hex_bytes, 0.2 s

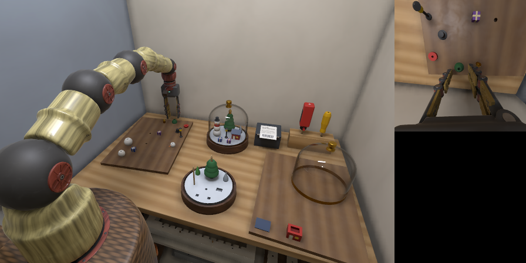R -160 600 1127, 0 100 1, -99 0 17, 44. Base. Camera 668, -2 54 84, 100 3 0

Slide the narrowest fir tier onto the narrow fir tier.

80C7FA810800800800AB5800800800
